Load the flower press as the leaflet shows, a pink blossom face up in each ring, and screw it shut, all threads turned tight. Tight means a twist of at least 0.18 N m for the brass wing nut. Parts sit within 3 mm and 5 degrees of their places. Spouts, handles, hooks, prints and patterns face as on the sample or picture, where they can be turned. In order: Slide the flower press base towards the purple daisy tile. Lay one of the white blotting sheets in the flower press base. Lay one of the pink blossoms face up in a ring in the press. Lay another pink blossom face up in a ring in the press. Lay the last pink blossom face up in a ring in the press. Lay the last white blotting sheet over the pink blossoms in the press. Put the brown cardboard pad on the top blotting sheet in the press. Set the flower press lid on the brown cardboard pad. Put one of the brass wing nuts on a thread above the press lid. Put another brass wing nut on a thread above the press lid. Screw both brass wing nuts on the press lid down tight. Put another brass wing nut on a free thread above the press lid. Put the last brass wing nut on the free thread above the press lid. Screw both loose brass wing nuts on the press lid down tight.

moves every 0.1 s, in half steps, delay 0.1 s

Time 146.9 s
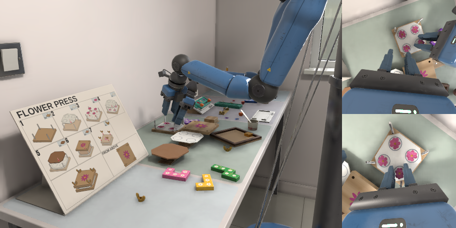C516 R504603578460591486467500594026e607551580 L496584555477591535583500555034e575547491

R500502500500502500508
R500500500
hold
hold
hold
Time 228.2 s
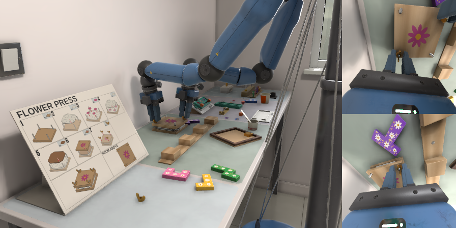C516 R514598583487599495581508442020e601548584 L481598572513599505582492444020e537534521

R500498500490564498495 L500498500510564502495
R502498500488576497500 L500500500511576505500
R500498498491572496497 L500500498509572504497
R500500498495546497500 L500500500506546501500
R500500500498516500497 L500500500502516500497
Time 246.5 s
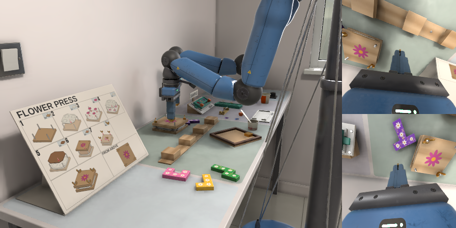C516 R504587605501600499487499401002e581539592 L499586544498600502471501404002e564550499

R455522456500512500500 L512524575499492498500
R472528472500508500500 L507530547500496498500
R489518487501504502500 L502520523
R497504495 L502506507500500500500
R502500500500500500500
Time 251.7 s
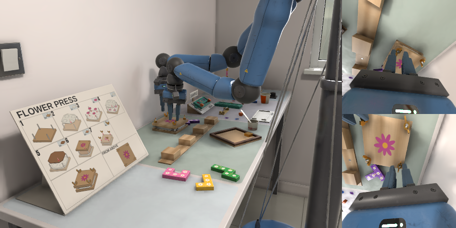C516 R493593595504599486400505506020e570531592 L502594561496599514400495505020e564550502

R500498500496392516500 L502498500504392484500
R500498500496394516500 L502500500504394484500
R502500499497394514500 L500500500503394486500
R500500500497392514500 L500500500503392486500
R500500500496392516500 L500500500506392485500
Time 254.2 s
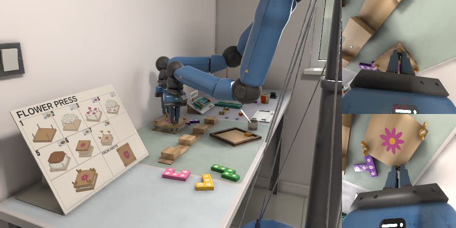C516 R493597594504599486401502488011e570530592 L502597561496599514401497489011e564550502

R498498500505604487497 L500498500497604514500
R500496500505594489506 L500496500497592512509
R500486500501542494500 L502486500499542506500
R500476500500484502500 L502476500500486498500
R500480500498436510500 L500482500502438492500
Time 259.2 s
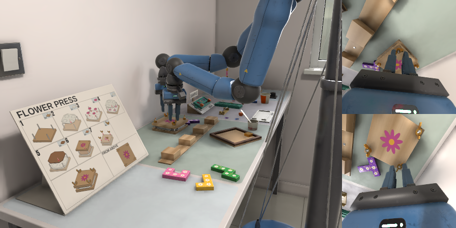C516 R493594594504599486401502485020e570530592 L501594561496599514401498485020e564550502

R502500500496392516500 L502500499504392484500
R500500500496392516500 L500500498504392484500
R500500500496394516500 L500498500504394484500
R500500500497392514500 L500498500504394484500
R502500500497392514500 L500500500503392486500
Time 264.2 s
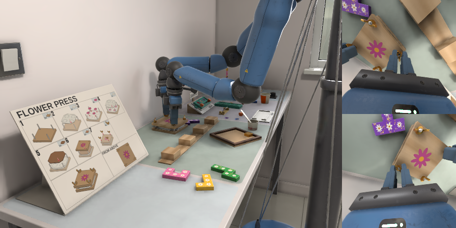C516 R493597594504599486514485402017e569530592 L502597561496599514514514402014e564550502

R500500500503604486497 L500500500496604516500
R500500500504604484500 L500500500496604516497
R500500500504604484500 L500498500495604513500
R500498500505604487500 L500498500495604513503
R500498500505604487500 L500498500496604516500
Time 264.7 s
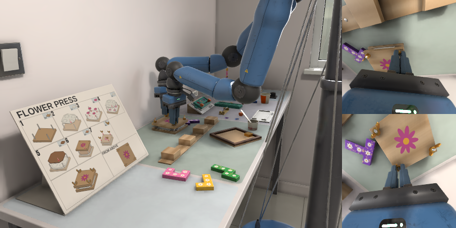C516 R493597595504599486418495443011e569530592 L501597561496599514418505443007e564550502

R500498498503602486497 L500500500496602516500
R500500498503602486508 L502500500496602516500
R500500500503604486500 L502500500497604514500
R502500500504604484500 L500498500497604514497
R502500500503596486500 L500498500497596514500
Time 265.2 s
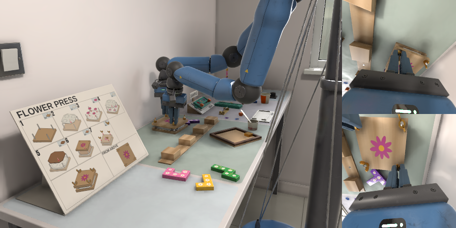C516 R493597594504599486404508528009e569530592 L502597561496599514404492528010e564550502

R500500500502560492500 L500500500498560510500
L500500500499520504504
hold
hold
hold
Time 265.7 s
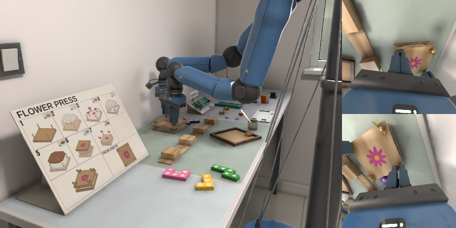C516 R493597594504599486428513568009e569530592 L501597561496599514428487568005e564550502

hold
hold
hold
R501486502500484502511 L500486500500484498511
R501474502499464504500 L500474500501464494500
R501480502498434510500 L500480502502434490500
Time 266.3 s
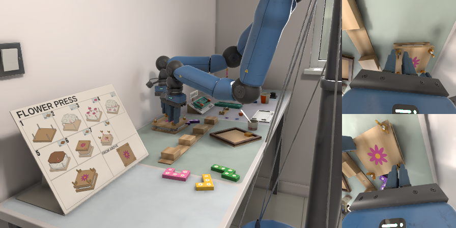C516 R493595595504599486422512561009e570530592 L501595561496599514422488561020e564550502

R500494500497406514500 L500494500503406486500
R500500500497394514500 L500500500504394484500
R500500500496394516500 L500500500504394484500
R500498500494394515500 L500500500504394484500
R502500500497392514500 L500500500504392484500
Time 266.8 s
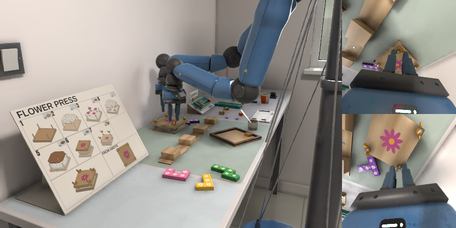C516 R493594595504599486403500475020e570531592 L501594562496599514403500475020e564550502

R502500500496392516500 L500498500504392484500
R500500498496392516500 L500498498503392486500
R500498500496392516500 L500500498503392486500
R500498500497394514500 L502500500506394485500
R500500500497394514500 L502500500506394485500
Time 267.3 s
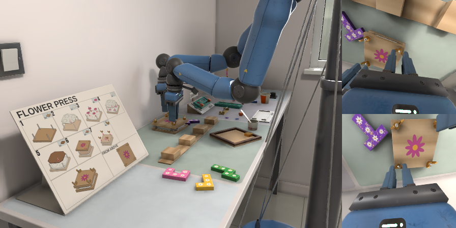C516 R493594595504599486472488405020e570531592 L501594561496599513472512405020e564550502

R500500498496392516500 L500500500504392484500
R500498500494392515500 L500500500504392484500
R500502500497398514500 L500500500505398487500
R500514500497422512500 L500512500502422490500
R502524499499458506497 L500524500501458494497
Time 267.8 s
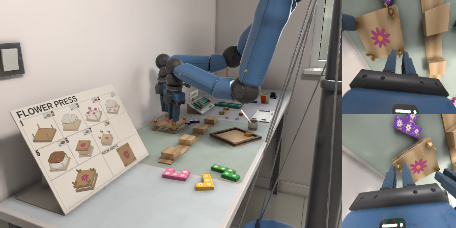C516 R493594595504599486559486421020e570530592 L501594561496599514559514421020e564550502

R500516500501520496500 L500518500500520502500
R500504500502576490500 L500506498498576510500
R500500500503600486500 L500498500497600514500
R502500500504604484500 L502498500496604516497
R500498500506604485497 L502498500496604516500
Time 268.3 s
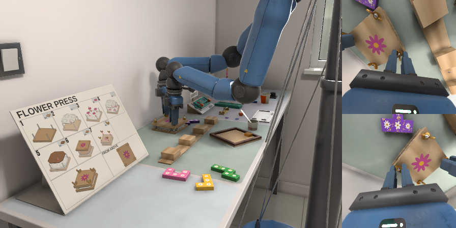C516 R493597595504599486524485404017e570530592 L501598561496599514524514404014e564550502

R500500500506602485500 L500500500497604514497
R500500500503602486497 L500500500497602514500
R500500500503604486500 L500500500496602516500
R500500502503604486500 L500500500494604515500
R500500500504604484500 L500500500494604515500
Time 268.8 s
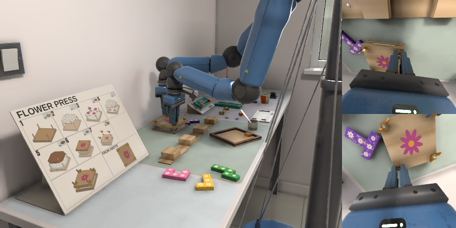C516 R493597595504599486439491421012e570530592 L501597562496599514439509421011e564550502

R500500500504604484500 L500500500496604516500
R500500500505604487500 L500500498496604516503
R500500500505604487497 L500500500497604514500
R500498500503604486503 L500500500495604513500
R500498500503602486497 L500500500496602516500
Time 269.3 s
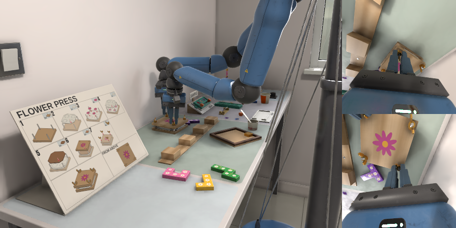C516 R493597595504599486401505509012e570530592 L501598561496599514401495509012e564550502

R500500500503596486500 L500500500497596514497
R500500500502560492500 L500500500498560510500
R500500500500520498500 L500500500499520504500
L500498500500502500497
hold
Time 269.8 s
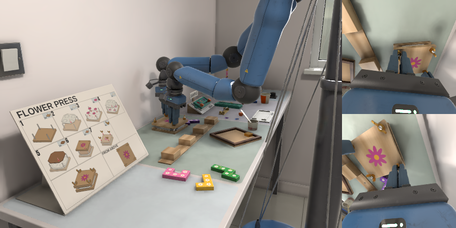C516 R493597595504599486428512568007e570531592 L501598562496599514428487568007e564550502

R500500500500500500506 L500500500500500500503
hold
hold
hold
R500486500500486502513 L500486500500486498510
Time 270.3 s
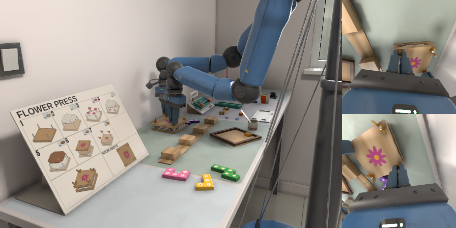C516 R493598595504599486428512568013e570531592 L501598562496599514428487568010e564550502

R500474500499468504500 L500474500501468496500
R500480500498442508500 L500480500502442492500
R502492500497416512500 L500494500503416488500
R500498500497404514500 L500498500503404486500
R500502500497404514500 L500500500503404486500
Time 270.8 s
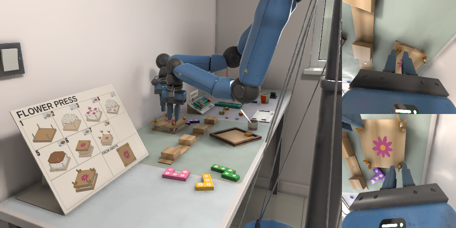C516 R493594595504599486403507522020e570531592 L501594562496599514403493522020e564550502

R500500500497404514500 L500500500505404487500
R502500500497402514500 L500500500505402487500
R502500500497402514500 L500500500503402486500
R500500498497402512500 L500498500503402486500
R500498500497402512500 L500498500504402484500
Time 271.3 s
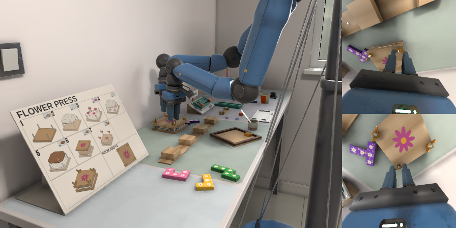C516 R493594595504599486418495443020e570531592 L501594562495599514418504442020e564550502

R500498500497404514500 L500500498506404485500
R500500500495404513500 L500500498505404487500
R500500500495402513500 L502500500503402486500
R500498500497402514500 L502500500503402486500
R500498500497404514500 L500500500503404486500
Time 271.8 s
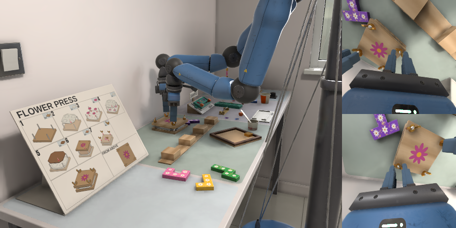C516 R493594595504599486508485401020e570530592 L501594562496599514508514401020e563550502

R500500500497404514500 L500498500503404486500
R500502500497406514500 L500500500503406486500
R500514498497426512500 L500514500502428490500
R500526498498454508497 L500526500501454494497
R502520500500480502500 L502520500501478496500
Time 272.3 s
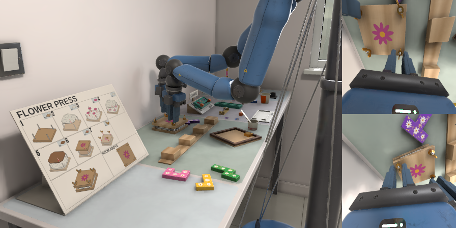C516 R493595595504599486575488435020e570530592 L501595562496599514575512435020e563550502

R500504502500504500500 L500506500502502500500
R500498500501542494500 L500500500500544508500
R502500500503580488497 L500498498497580512497
R500500500503596486500 L500498500495596513500
R500500500503598486497 L500500500497598514497
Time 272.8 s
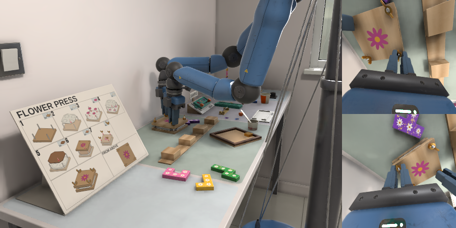C516 R493598595504599486558486420014e569530592 L501598561496599514558514420014e564550502

R500498500503598486500 L502500500497598514500
R500500500503598486497 L500500500495598513497
R500500500504598484500 L500500500495598513500
R500500500504598484497 L500500500497598514497
R500500500505598487500 L500500500497598514500
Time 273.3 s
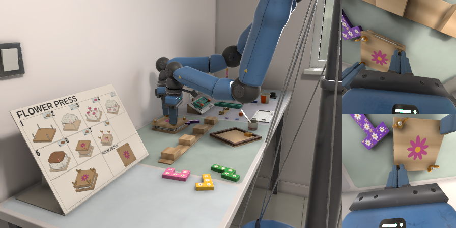C516 R493598595505599486459489410006e569530592 L501598562496599514459511409006e564550502

R500500500505598487500 L500500498497600514500
R500500500503598486500 L502500499497600514508
R500500502503600486500 L502500499497598514500
R497500503505600487508 L502500499497598514500
R499500504505598487500 L500500498495598513500
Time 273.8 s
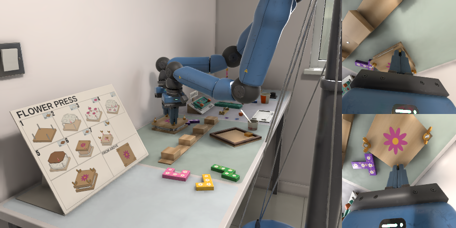C516 R493598595505599486404500471005e569530592 L501598562496599514404500471005e564550502

R500500502505598489500 L500500498494598515500
R500500500503592488500 L500500500497592514500
R500500500502558492500 L502500500498556508500
L502500500500520502500
hold
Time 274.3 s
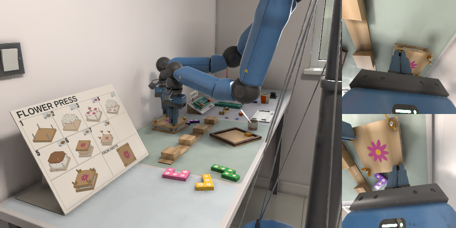C516 R493598595504599486414510550006e570530592 L501598561496599514414489549005e564550502

hold
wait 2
R500500500500492500500 L500500500500516502500
R500500500500486502500 L500500500499530506500
R500500500500490502500 L500500500499534506500
L500500500499534506500
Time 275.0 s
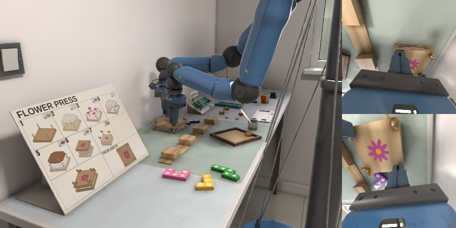C516 R493598595504599486412510547005e570530592 L501598561496599514419489557005e564550502

L500500500500522502500
hold
hold
R500500500500518498500 L500500500500490500500
R500500500501538494500 L500500500500482498500
